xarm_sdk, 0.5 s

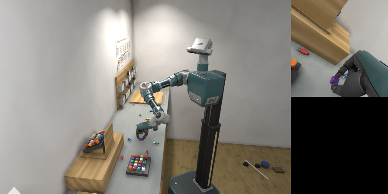R 542 28 103, 15 -14 -98, 77 -61 21, 6, tips 16 30 125, 16 58 126, 6 44 66, -10 42 59, -21 40 54. Base. Camera 956 1060 866, -37 -84 -39, -91 40 0
arm.set_servo_cartesian([541.6, 28.1, 103.3, 168.1, 1.1, 51.5])
arm.set_gripper_position(54)
arm.move_thumb(15.6, 30.0, 124.7)
arm.move_index(15.9, 58.4, 126.2)
arm.move_middle(6.3, 43.9, 66.2)
arm.move_ring(-10.4, 41.6, 58.9)
arm.move_little(-21.5, 40.3, 53.8)
base.move(0.0, 0.0, 0.0)

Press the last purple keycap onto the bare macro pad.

arm.set_servo_cartesian([563.2, 149.6, 85.9, 166.9, 0.9, 55.3])
arm.set_gripper_position(0)
arm.move_thumb(16.0, 36.8, 123.3)
arm.move_index(16.9, 51.2, 124.2)
arm.move_middle(6.3, 43.9, 66.1)
arm.move_ring(-9.7, 41.1, 59.4)
arm.move_little(-21.0, 39.7, 54.4)
